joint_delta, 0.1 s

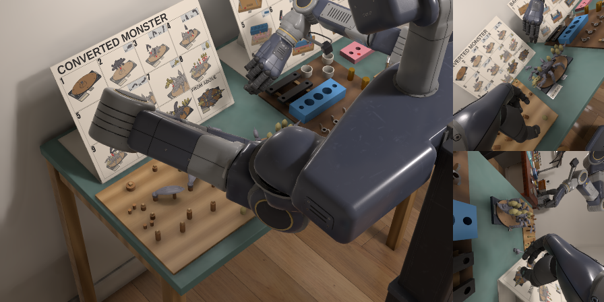R joints 39 61 -70 43 112 -85 -146, 580 -193 98, 44 44 -78, -61 79 10, 12, tips 15 33 124, 24 61 125, 6 60 125, -10 40 66, -21 40 59. L joints 20 93 -133 126 22 -64 116, 343 50 102, 0 0 -100, -94 34 0, 32, tips 15 -14 125, 15 -79 126, 7 -44 74, -10 -40 66, -21 -39 60. Torso joints 648. Base. Camera -402 787 1345, 50 -46 -73, -66 -75 1

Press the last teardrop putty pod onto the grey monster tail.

R500500500500500500500499t500500500i500500500m500500500r500500500l500500500 L500500500500501499500526t500517500i505481500m498480539l499500499 B500500500
